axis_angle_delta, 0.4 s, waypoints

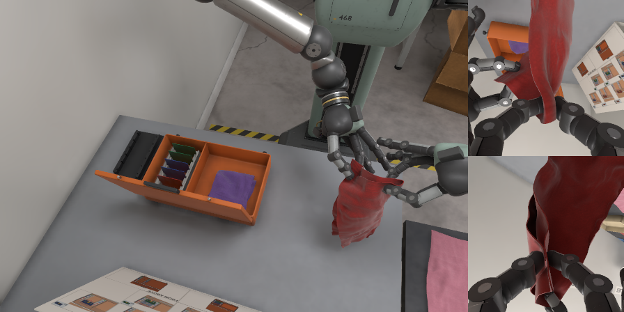R 617 20 277, 83 39 -40, -54 73 -41, 0, tips 0 -9 146, 23 83 143, 0 6 148, -23 84 143. L 664 84 333, 8 -74 -67, 99 11 -1, 0, tips 0 12 143, 23 -78 145, 0 -4 144, -23 -87 141. Base. Camera 1020 -73 896, -51 -23 -83, -29 95 -9

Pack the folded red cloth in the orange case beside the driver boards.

right position: 0.0 -0.2 0.3; rotation: -0.47 0.26 0.84 1.8; thumb: 0.0 2.3 -1.3; index: 0.0 -0.5 0.2; middle: 0.0 -3.5 -2.3; ring: 0.0 -0.3 0.2
left position: 0.0 -0.1 0.2; rotation: -0.71 0.70 0.04 0.4; thumb: 0.0 -1.6 -0.8; index: 0.0 0.0 0.0; middle: 0.0 2.3 -1.4; ring: 0.0 -0.2 -0.1
base: 0.0 0.0 0.0
